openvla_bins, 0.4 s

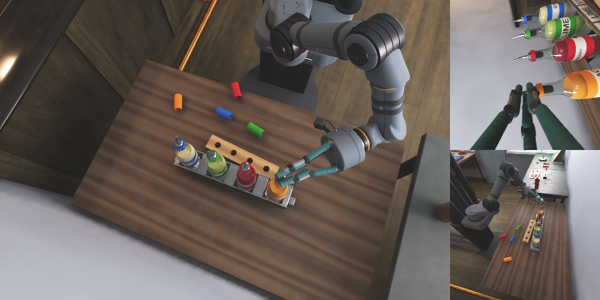R 140 68 741, -90 42 -5, -16 -23 96, 12. Camera 984, -8 -30 -95

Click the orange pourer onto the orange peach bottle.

127 126 123 127 127 129 0
